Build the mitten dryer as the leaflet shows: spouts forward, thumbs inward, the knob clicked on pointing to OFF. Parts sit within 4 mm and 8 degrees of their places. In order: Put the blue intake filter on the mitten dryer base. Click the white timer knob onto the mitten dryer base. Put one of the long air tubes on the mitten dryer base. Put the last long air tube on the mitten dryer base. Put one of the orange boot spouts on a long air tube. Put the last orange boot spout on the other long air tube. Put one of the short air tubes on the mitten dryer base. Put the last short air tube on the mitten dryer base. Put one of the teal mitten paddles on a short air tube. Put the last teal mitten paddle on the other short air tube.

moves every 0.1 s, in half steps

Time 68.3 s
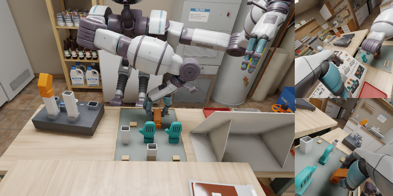C537 R519634402501600500400501497030t521532654i534583655m509583655e444560443 L602566405500600500553500585119t522514652i530370654m506370654e642584507

Rt503527491i498485495m499486494
R500494500t503525492i498487496m499488495
R500482500t503526492i498486496m500488495
R496460500t503526492m500487495
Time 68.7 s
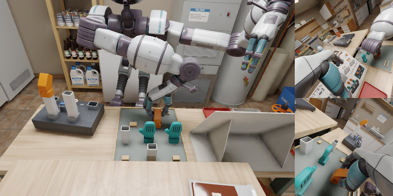C537 R519633402501600500400501497028t521533653i533581655m509581654e444560443 L602566405500600500553500585119t522514652i530370654m506370654e642584507

R488434500e486452508
R468418498e470434510
R444412496500502500500e452424512
R422416492500504500500t503525492i498487496m499488495e432424514
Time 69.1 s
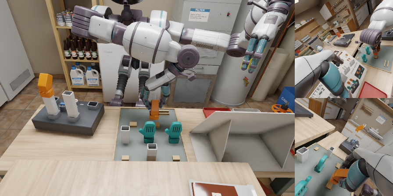C537 R514618402501600499400501497028t521533653i533581655m509581654e439548444 L602566405500600500553500585119t522514652i530370654m506370654e641585507

R410426492502504500500e424434514
R404436490502504500500t502524493m499489496e418442516
R400444492502506500500e420436524
R396448492e422428532
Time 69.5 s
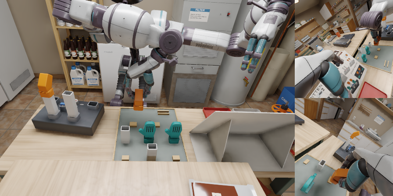C537 R495605400502600500400502500028t521533653i533581655m509581654e422535448 L602566405500600500553500585119t522514652i530370654m506370654e641585507

R394448492500506502500e420444530
R392450492500506502500e418462526
R392454490502506500500e414474526
R394454490502506500500e418476528
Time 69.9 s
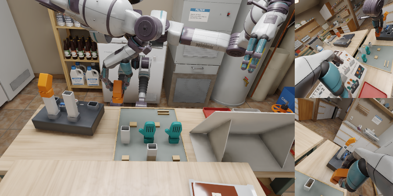C537 R473595398502600499400502504028t521533653i533581655m509581654e405525454 L602566405500600500553500585119t522514652i530370654m506370654e642585507

R394454490e422474532
R394452490500504502500e434452546
R394454492500506502500t502523493i499488496e438454548
R394458494500506502500e436468544
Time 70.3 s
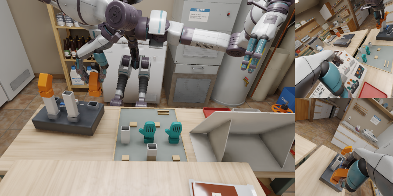C537 R452586396502600500400502507028t521533653i533581654m509581654e390518462 L602566405500600500553500585119t522514652i530370654m506370654e641585507

R394464492500506500500e430486538
R400476490t502524493i498487497e436494532
R416492492500504500500t503525492i498487496m499488495
R442506496
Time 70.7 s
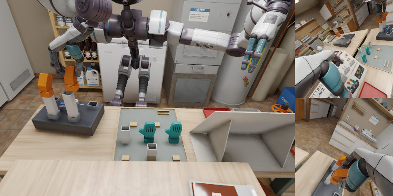C537 R432581395503600500401503510028t521533653i533581655m509581654e377516468 L602566405500600500553500585119t522514652i530370654m506370654e642584507

R472514498500502502500
R492516500
R500512500
R500506500t503526492
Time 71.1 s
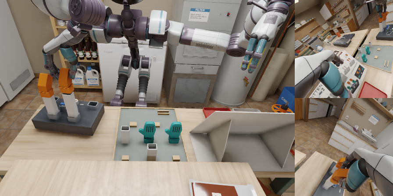C537 R428583394502600500401502511028t521533652i533581654m509581654e374518469 L602566405500600500553500585119t522514652i530370654m506370654e642584507

R500504500i499486496
hold
hold
hold
R500504500
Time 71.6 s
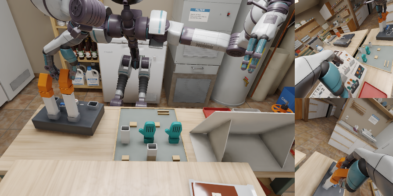C537 R428584394502600500401502511028t521533652i534581654m509581654e374518469 L602566405500600500553500585119t522514652i530370654m506370654e641584507

R498508502498500502500
R498510502
R500510500
R502512500
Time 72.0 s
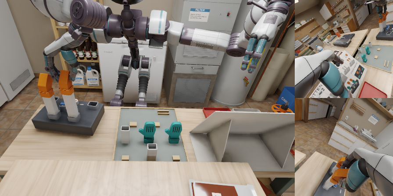C537 R428586395501600499401501511028t521533652i534581654m509581654e374519468 L602566405500600500553500585119t522514652i530370654m506370654e641584507

R500514500
R500518500
R500522500
R500520500
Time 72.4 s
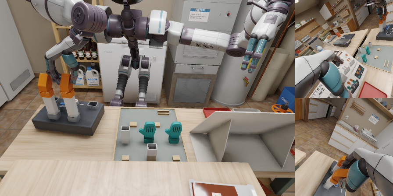C537 R428589395501600499401501511028t521533652i534581654m509581654e373520467 L602566405500600500553500585119t522514652i530370654m506370654e641584507

R500516500
R500510500
R500506500
hold
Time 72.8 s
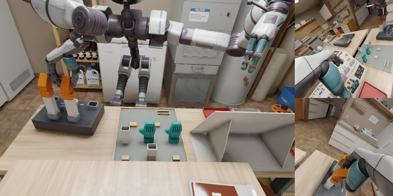C537 R428591395501600499401501511028t521533652i534581654m509581654e373521467 L602566405500600500553500585119t522514652i530370654m506370654e641584507

hold
Rt502519495i498490497m500491497
R500506500t501507499i499497499m500497499
R500504500500498500500t500499500i500501500m499500500
Rm500501500
R500502500i500501500
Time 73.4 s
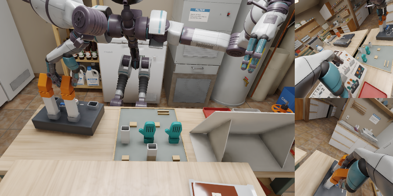C537 R428592395501600498401501511032t521530653i534583654m509583654e373521467 L602566405500600500553500585119t522514652i530370654m506370654e641584507

R500498500t500500499i500501500m500501500
R502486500t500498500i500503500m500503500e506488504
R502472500t500493500i500508500m500508500e508482508
R504444498500498500500t500490501i500510500m500511500e510474512
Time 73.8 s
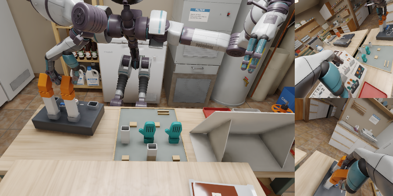C537 R428588395501600499401501510041t521526653i534588655m509588654e374520468 L602566405500600500553500585119t522514652i530370654m506370654e641585507

R510426496500492500500t500489501i500511500m500511500e512470514
R532436486502472500500t501494500m500507500
R556466480506454500500
R570498472508442502500
